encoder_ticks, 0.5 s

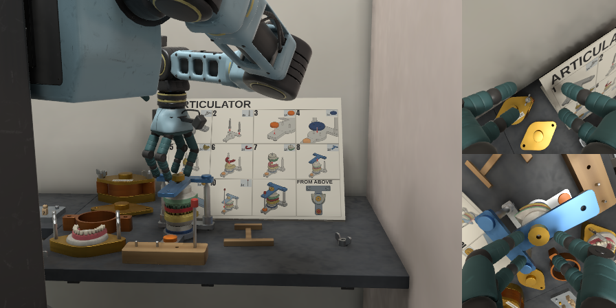R joints 63 -5 -86 82 63 -89 -96, 365 131 140, 0 5 -100, -100 -1 0, 36, tips 19 -26 131, 19 27 131, -19 26 131, -19 -26 131. L joints 81 78 -87 126 -130 68 -33, 512 320 270, 60 12 -79, 5 -99 -11, 49, tips 18 33 116, 19 -33 116, -19 -32 116, -19 32 116. Torso joints 843. Base. Camera -428 -743 398, 73 65 -19, 66 -75 -1
2768,1990,1072,2978,2765,1032,961,36,19,-26,131,19,27,131,-19,26,131,-19,-26,131,2967,2938,1054,3484,568,2826,1674,49,18,33,116,19,-33,116,-19,-32,116,-19,32,116,843,0,0,2048

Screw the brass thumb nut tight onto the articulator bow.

2831,2003,1005,3005,2862,1061,262,36,19,-26,131,19,26,131,-19,26,131,-19,-26,131,2967,2938,1054,3485,569,2826,1674,49,19,32,116,19,-33,116,-19,-32,116,-19,32,117,843,0,0,2048
